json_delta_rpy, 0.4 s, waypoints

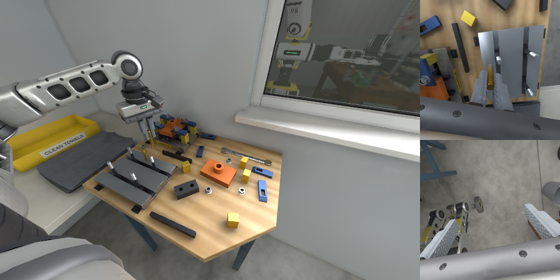R 269 -419 206, 0 0 -100, -7 -100 0, 110. L 376 386 182, -1 0 -100, -94 33 0, 11. Base. Camera 118 37 457, 71 34 -61, 43 -90 0

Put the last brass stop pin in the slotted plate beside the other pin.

{"right": {"position": {"x": 0.1, "y": 0.1, "z": 0.0}}, "left": {"position": {"x": 5.9, "y": 43.0, "z": -62.3}, "rotation": {"roll": 0.3, "pitch": -0.1, "yaw": -0.4}, "grip": 0.00}, "base": {"forward": -0.2, "left": 0.0, "turn_left": 0.0}}
